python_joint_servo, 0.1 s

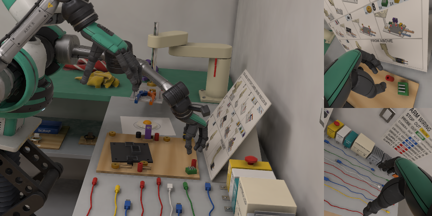R joints -28 93 86 96 92 -103 10, 396 -473 388, 0 0 -100, 100 0 0, 96, tips 15 -12 123, 21 106 124, 4 106 125, -13 107 122, -28 104 102. L joints 101 -10 -103 47 -112 95 -71, 611 -40 72, -2 0 -100, -62 -79 1, 28, tips 15 -26 124, 24 -68 125, 6 -68 125, -10 -41 66, -21 -39 59. Torso joints 229. Base. Camera 566 -1638 713, -4 95 -31, 99 7 8
right.servo_j([-0.491, 1.627, 1.503, 1.677, 1.610, -1.792, 0.166])
right.gripper.move(0.096)
right.move_thumb(0.015, -0.012, 0.123)
right.move_index(0.021, 0.106, 0.124)
right.move_middle(0.004, 0.106, 0.125)
right.move_ring(-0.013, 0.107, 0.122)
right.move_little(-0.028, 0.104, 0.102)
left.servo_j([1.771, -0.176, -1.797, 0.825, -1.963, 1.663, -1.248])
left.gripper.move(0.028)
left.move_thumb(0.015, -0.026, 0.124)
left.move_index(0.024, -0.068, 0.125)
left.move_middle(0.006, -0.068, 0.125)
left.move_ring(-0.010, -0.041, 0.066)
left.move_little(-0.021, -0.039, 0.059)
torso.move(0.229)
base.move(0.000, 0.000, 0.000)

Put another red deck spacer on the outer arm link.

right.servo_j([-0.492, 1.626, 1.503, 1.678, 1.611, -1.792, 0.167])
left.servo_j([1.734, -0.192, -1.769, 0.795, -2.015, 1.654, -1.253])
left.move_thumb(0.015, -0.025, 0.124)
base.move(0.000, 0.000, 0.001)
